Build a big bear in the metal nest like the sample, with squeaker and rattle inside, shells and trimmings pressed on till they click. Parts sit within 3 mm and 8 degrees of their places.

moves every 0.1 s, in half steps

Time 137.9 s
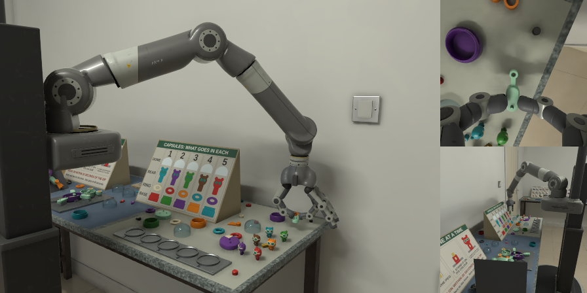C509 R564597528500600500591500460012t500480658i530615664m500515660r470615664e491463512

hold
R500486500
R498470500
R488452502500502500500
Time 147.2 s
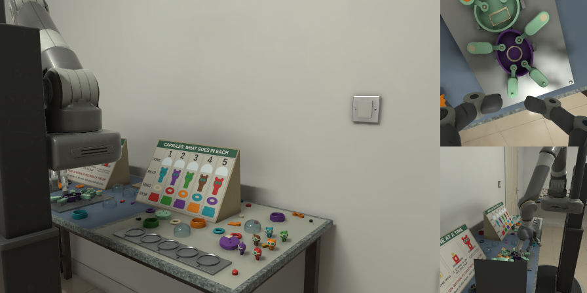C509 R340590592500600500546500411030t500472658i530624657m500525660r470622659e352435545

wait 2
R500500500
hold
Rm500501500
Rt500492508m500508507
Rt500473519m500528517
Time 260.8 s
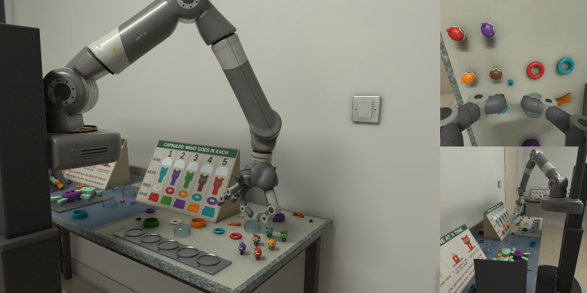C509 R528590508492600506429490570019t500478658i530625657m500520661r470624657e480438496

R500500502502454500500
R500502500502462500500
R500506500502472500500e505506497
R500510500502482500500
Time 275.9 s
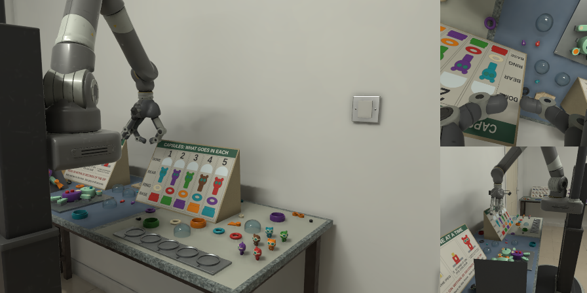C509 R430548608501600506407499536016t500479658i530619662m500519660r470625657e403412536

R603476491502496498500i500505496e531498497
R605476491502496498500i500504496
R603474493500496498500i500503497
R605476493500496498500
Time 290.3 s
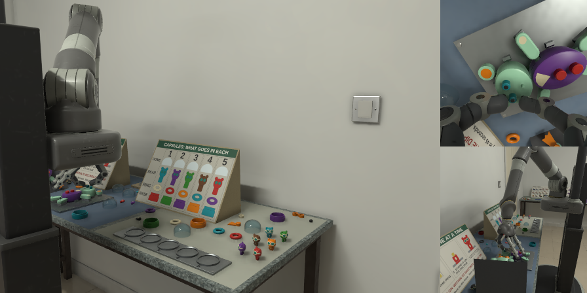C509 R363594617488599512412495454014t500480658i530623658m500517660r470623658e388438566

R500486500498500500500i500501499r500501499
R500490500493500495500
R500496502488500488500e450508494
R496500501484500485500
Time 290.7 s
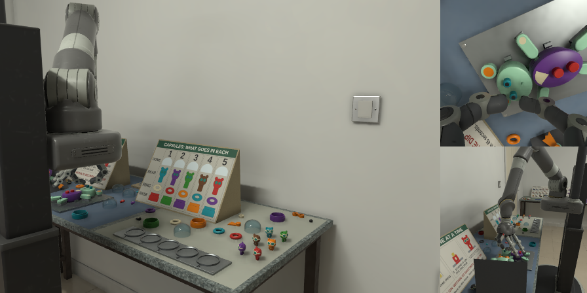C509 R364592617491599508411496454014t500480658i530624657m500517660r470624657e383438565

R496500501484502485500
R500498502491502490500
hold
hold
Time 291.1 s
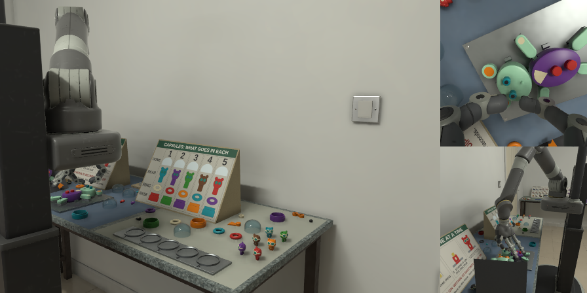C509 R363592617499600500411500455014t500480658i530624657m500518660r470624657e377440565

Rt500504500m500496500
Rt500505500m500495500
Rt500505500m500495500
Rt500504500m500495500
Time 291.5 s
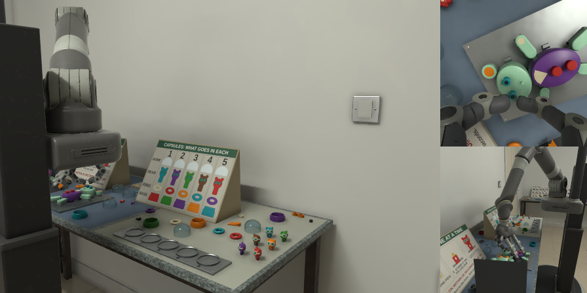C509 R363592617499600500411500455006t500484658i530624657m500513660r470624657e377440565

Rt500504500m500495500
Rt500504500m500495500
Rt500504500m500496500
R500508498t500504500
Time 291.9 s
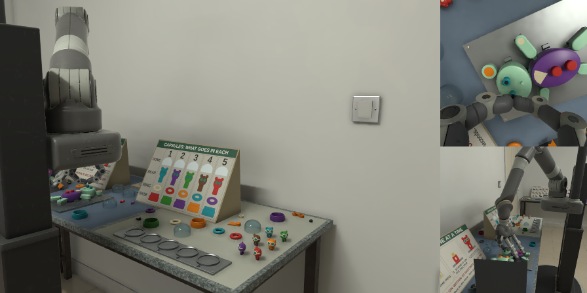C509 R363592617499600500411500455000t500488658i530624657m500508661r470624657e377440565

R500514498t500501499i500498502m500497498r500498501
R500518500t500501499i500495504r500496504
R500524500i500494505r500495505
R500532500i500495504m500497500r500494505
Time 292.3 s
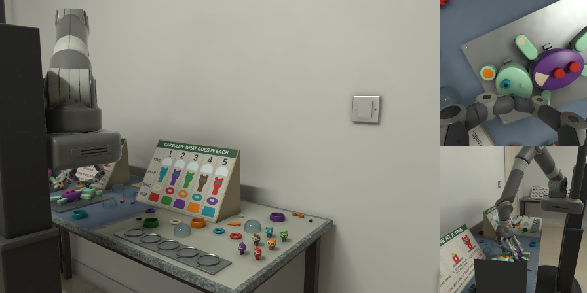C509 R363594617499600501411500455000t500489656i530620661m500508658r470621660e377442566

R500538500i500496503r500498501
R500536498498498500500r500499500
Rr500498501
Ri500499501
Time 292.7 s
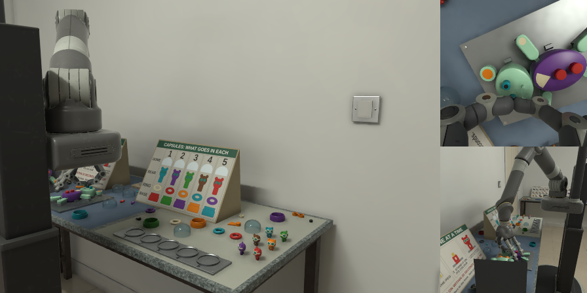C509 R363595617499600501411500454000t500488654i530616664m500509656r470617663e377442566

hold
R500530500
R500504500t500495504i500502499m500503504r500502499
R503476496t500484505i500506495m500516504r500506496
R516460487t500477502i500507494m500525502r500508494
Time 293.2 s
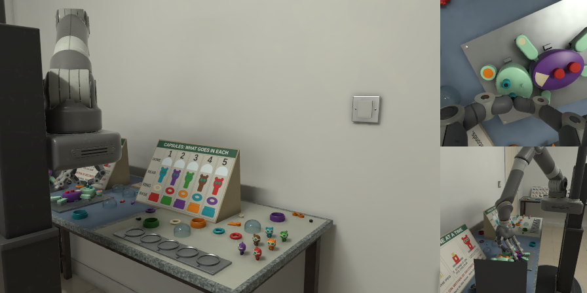C509 R363593617500600500411500454006t500484658i530619662m500513660r470619662e377441565

R537458474t500480500m500521500r500506495
R560474455
R578486444t500494500i500505496e538462478
R586490437
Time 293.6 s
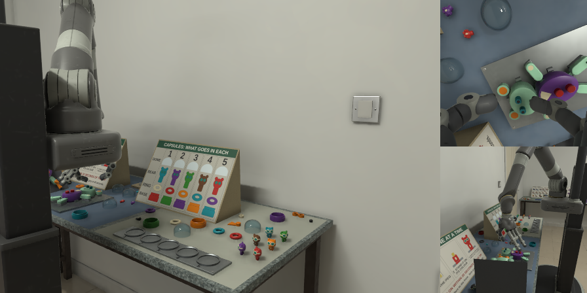C509 R376587608499600500411500454045t500465657i530621660m500533660r470625657e385431559

R586492435
R588496438
R587498440
R587496440
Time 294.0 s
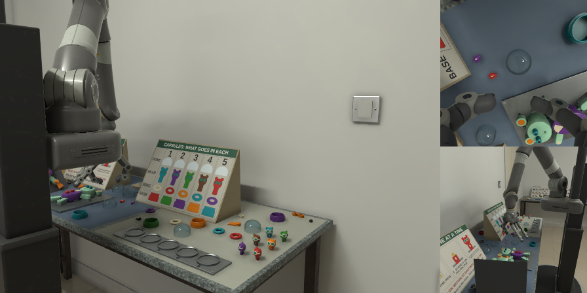C509 R395585594499600500411500454047t500463658i530625657m500534660r470625657e398425555

R589496440
R591498444
R593498451
R597498456
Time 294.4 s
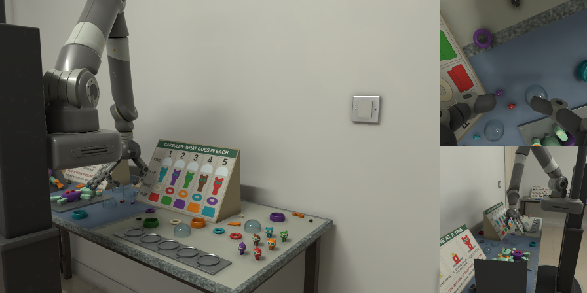C509 R416585581499600500411499454047t500463658i530625657m500534660r470625657e413422550

R598498458e558496479
R598498460e557496477
R598498460e562498472
R597498456e563498466
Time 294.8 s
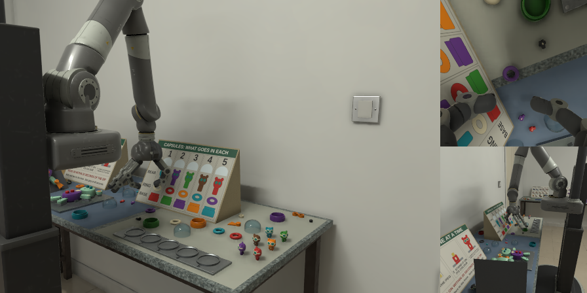C509 R435584573499600500411499454047t500463658i530625657m500534660r470625657e428421545

R594496449e561498462
R591496444500504498500e560498459
R587498442500506498500e556500457
R586498437500512500500e553502452
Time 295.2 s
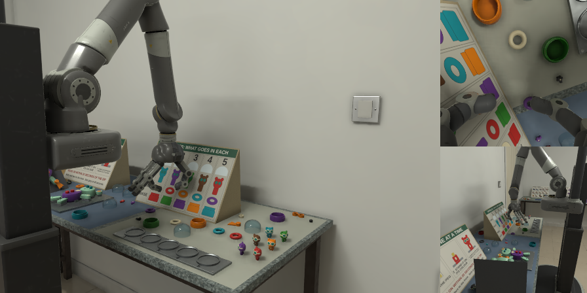C509 R458583560499600501410500456047t500463658i530625657m500534660r470625657e442420535

R586498435500516500500
R586496437500518500500
R587496440500520500500
R590496446500522500500e548510441
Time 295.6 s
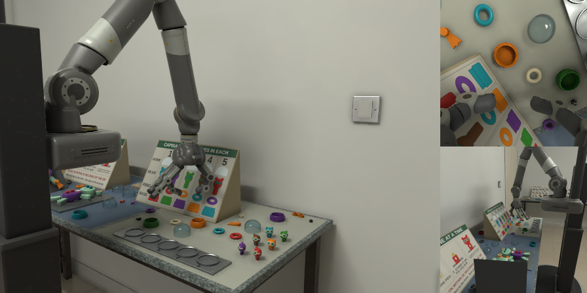C509 R478583546499600501405499469047t500463658i530625657m500534660r470625657e454421522

R597496456502522500500e552514434
R600496460502520500500e552518432
R599496464502522500500e550524433
R603496469502524498500e544526447
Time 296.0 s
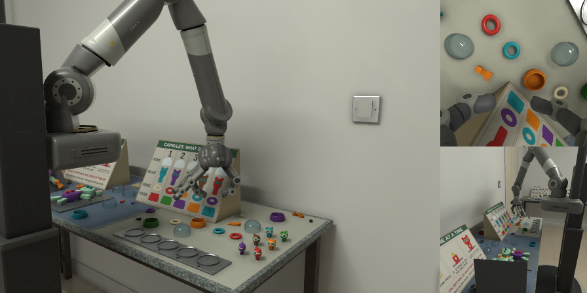C509 R500582537498600503401498485047t500463658i530625657m500534660r470625657e465425507

R602496473502524498500
R603496479502526500500
R606496485502528500500
R607494492502528498500
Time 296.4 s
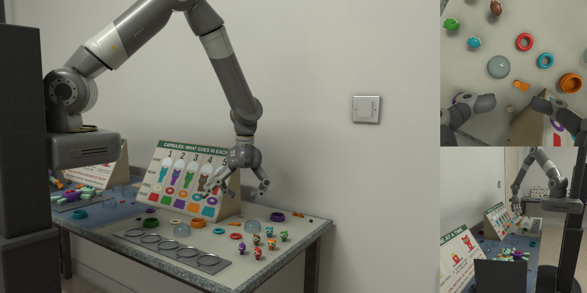C509 R523581532498600505400498505047t500463658i530625657m500534660r470625657e474432500

R606494500502530498500
R604494509502532498500
R602494521502534498500
R596494534502534498500
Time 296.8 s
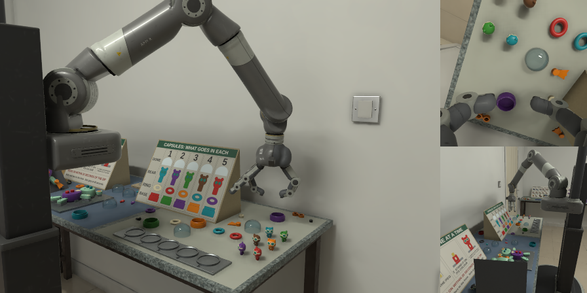C509 R547579534499600507405497530047t500463658i530625657m500534660r470625657e482442501

R590494546502534498500
R581494558503534496500
R572498569503534496500
R562508579503534496500
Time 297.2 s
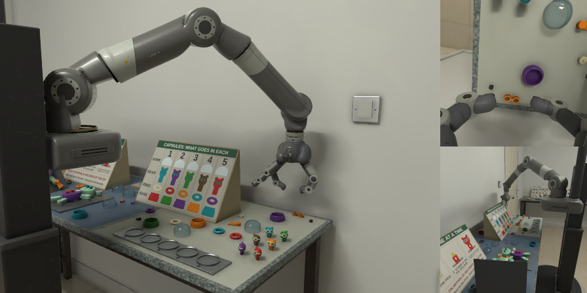C509 R565578547502600508416497554047t500463658i530625657m500534660r470625657e488455510

R551522584503532496500
R535540567503522496500
R521552546501514496500
R510550524501508496500
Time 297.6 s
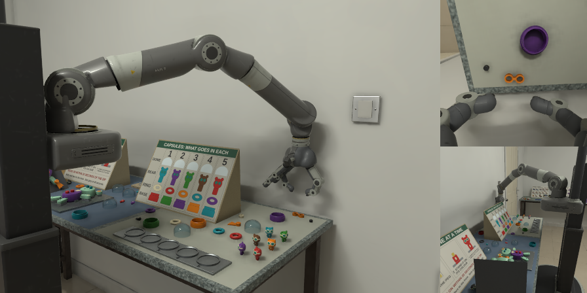C509 R574586561504600509428497569047t500463658i530625657m500534660r470625657e491470521

R502540511
R500526502
R500516500
hold
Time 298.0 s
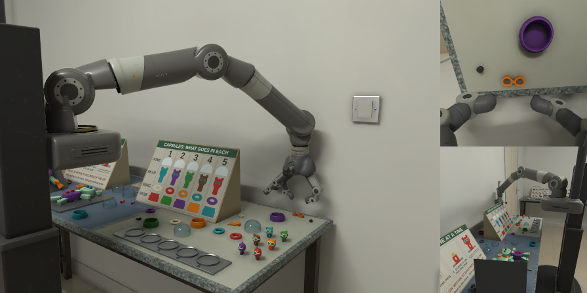C509 R574593563505599509428498570047t500463658i530625657m500534660r470625657e492475522

hold
hold
R498514500500498500500
R496530499
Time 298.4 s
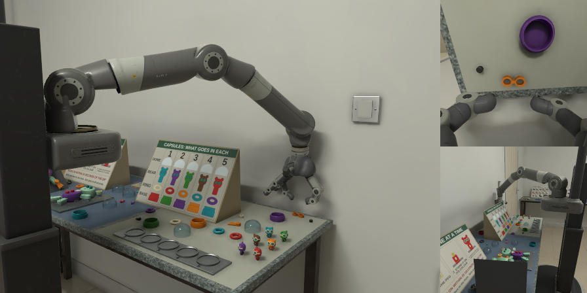C509 R574594563506599509428498569047t500463658i530625657m500534660r470625657e492476522

R494540497500496500500
R496540497
R498534500500498500500
R498528500
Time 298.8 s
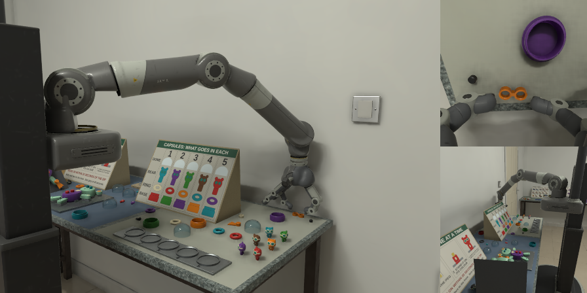C509 R573603562505599509426498568047t500463658i530625657m500534660r470625657e493481522

R498518500
R500510500
hold
hold
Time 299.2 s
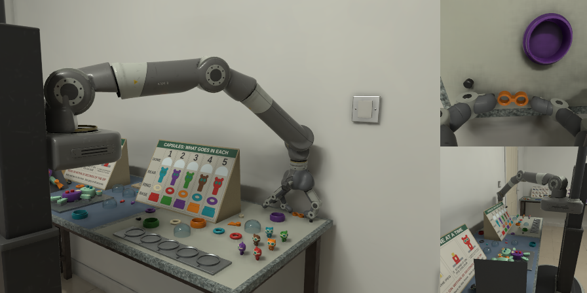C509 R573605562505599509426498568047t500463658i530625657m500534660r470625657e494484522

Rt500503500m500496500
Rt500504500m500495500
Rm500495500
Rt500506500m500495500
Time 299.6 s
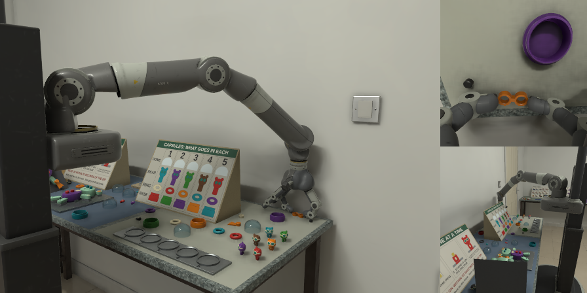C509 R573605562505599509426498568039t500467658i530625657m500529660r470625657e494483522

Rt500506500m500495500
Rt500501500m500499500
Rt500500499i500497502m500498499r500498502
R498500500i500496503r500496503
R498498500i500494505r500496503
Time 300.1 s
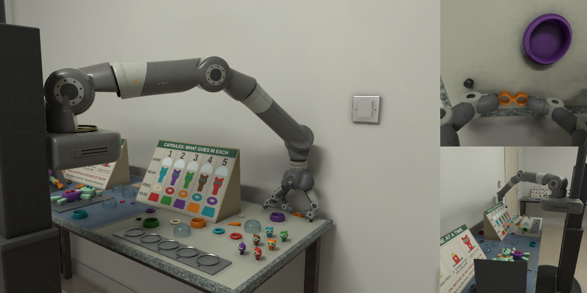C509 R573605562505599509426498568037t500468658i530622659m500528660r470623659e494483522

R500494500t500502499i500495504m500498499r500497502
R502490500i500496504r500495504
R502484500
R500480500
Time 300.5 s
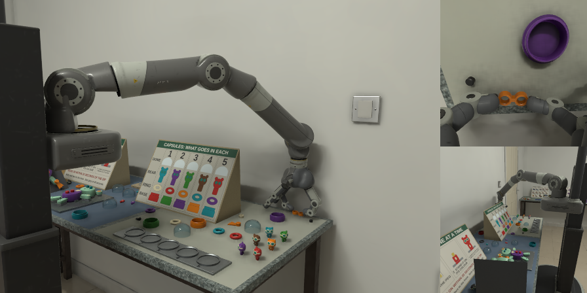C509 R573603562505599509426498568037t500468658i530618663m500529660r470617663e494482522

R498478500i500502498
R498476500
R500480500
R500486500
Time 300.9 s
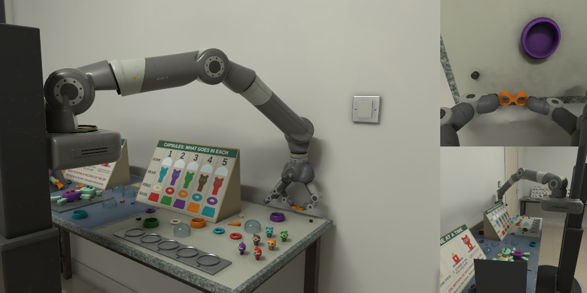C509 R573598562505599509426498568037t500468658i530616665m500529660r470616664e493478522

hold
hold
hold
R500484500
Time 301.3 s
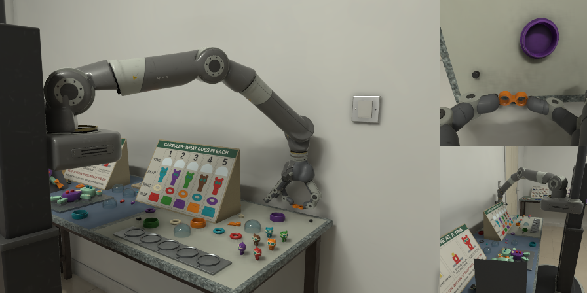C509 R573598562505599509426498568037t500468658i530615665m500529660r470616664e493477521

R500468500
R500450500
R496436499e486454502
R494414499e482440499
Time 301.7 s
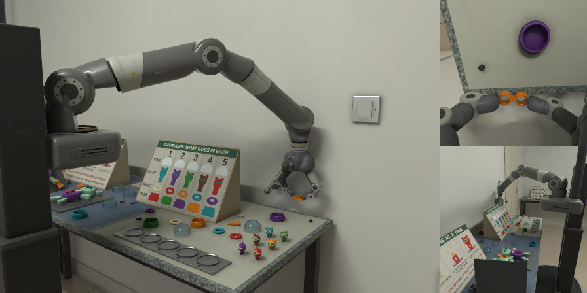C509 R573587562505599509426498568037t500468658i530615665m500529660r470616664e491469521

R490400500e477432494
R486392498e471428491
R480394497e469430491
R472398497e463428490
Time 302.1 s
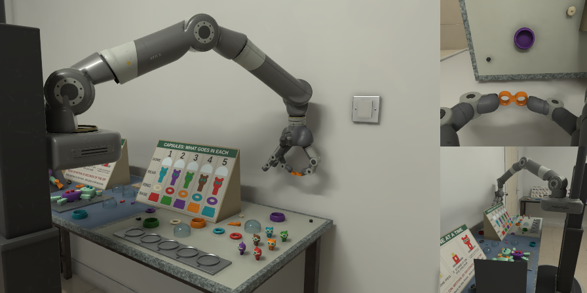C509 R570564562506599509426498567037t500468658i530615665m500529660r470616664e484453519

R464400498e457426489
R452404496e451424488
R438414496e443424486
R424430495500498502500e438424485
